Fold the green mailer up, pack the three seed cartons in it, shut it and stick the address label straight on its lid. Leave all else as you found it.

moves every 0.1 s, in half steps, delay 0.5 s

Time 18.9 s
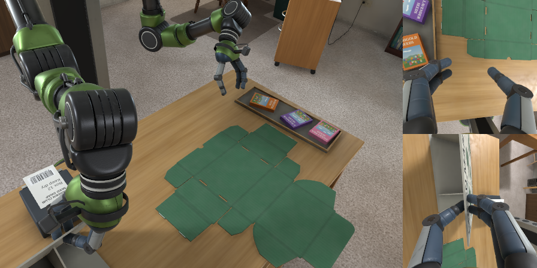C543 R451624319445583503434454559000t500488643i512502645m488502645e426600396 L536655473524587458427488433066t500542646i512459646m488459646e466648542

Rt500499500i500501500m500501500
Rt500498500i500502500m500502500
Rt500498500i500504500m500504500
Rt500497500i500504500m500504500
Rt500486501i500518501m500518501
Rt500484501i500519501m500519501
Rt500489501i500517501m500517501
Rt500498501
Rt500503501
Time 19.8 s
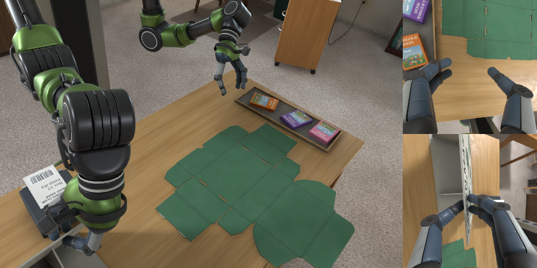C543 R450624319445583503434454559003t500484644i512505645m488505645e426600396 L536655473524587458427488433066t500542646i512459646m488459646e466648542

hold
R500496500t500501500
R506480495
R513462490
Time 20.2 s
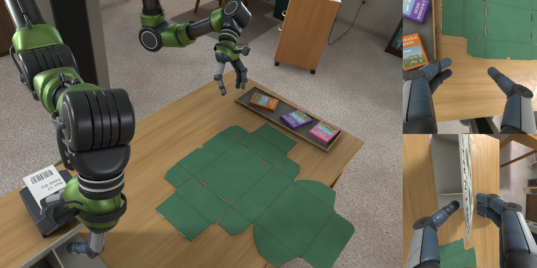C543 R450624319445583503434454559036t500470645i512523646m488523646e426600396 L536655473524587458427488433066t500542646i512459646m488459646e466648542

R519446485
R522438482
R522436482
R522438482
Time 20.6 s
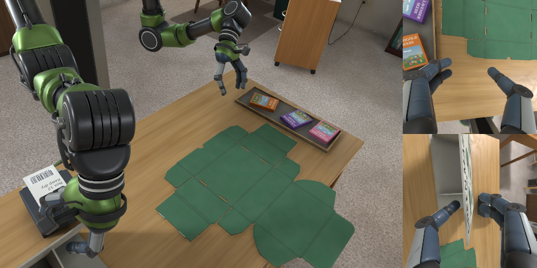C543 R450624319445583503434454559035t500473646i512525646m488525646e426600396 L536655473524587458427488433066t500542646i512459646m488459646e466648542

R514454489
R509470495
hold
hold
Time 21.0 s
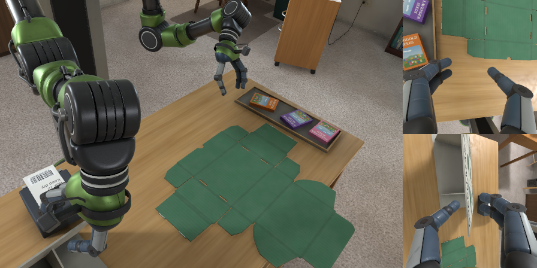C543 R453618316445583503434454559035t500473645i512525646m488525646e428593394 L536655473524587458427488433066t500542646i512459646m488459646e466648542

hold
hold
R518516505506478495500t500496500i500505500m500505500 L501496513
R539532507509456489500t500487500i500513500m500514500 L507498519501500501500
